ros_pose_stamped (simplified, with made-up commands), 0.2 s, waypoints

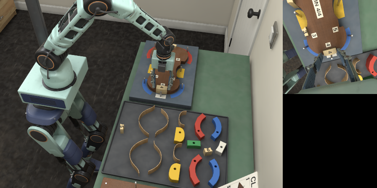R 468 140 91, 1 0 -100, 100 1 1, 60. Base. Camera 578 -859 1150, -14 65 -75, 98 20 0
pose: {position: {x: 0.4682, y: 0.1400, z: 0.0907}, orientation: {x: 0.705, y: 0.709, z: 0.000, w: 0.004}}
gripper: {position: 0.0597}
base: {forward: 0.0000, left: 0.0000, turn_left: 0.000}

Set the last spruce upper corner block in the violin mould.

pose: {position: {x: 0.4471, y: 0.1040, z: 0.1077}, orientation: {x: 0.701, y: 0.713, z: -0.001, w: 0.002}}
gripper: {position: 0.0327}
